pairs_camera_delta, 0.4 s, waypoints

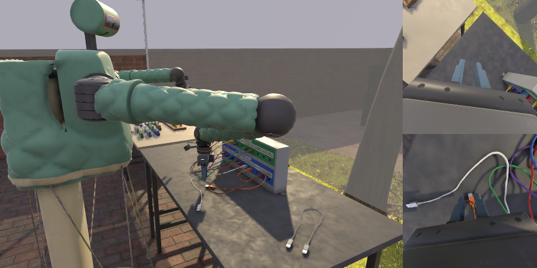R 14 197 1230, 1 96 27, 15 -27 95, 24. L -81 -204 1709, 31 72 62, 80 15 -58, 24. Base. Camera 590, -2 -96 -28

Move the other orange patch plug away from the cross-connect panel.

R: position x=+1 y=+5 z=+1 rotation rx=+0.3 ry=+0.5 rz=+0.0 | L: position x=+0 y=+0 z=+0 rotation rx=-0.1 ry=+0.0 rz=+0.0 | base forward=+0 left=+0 turn_left=+0.0
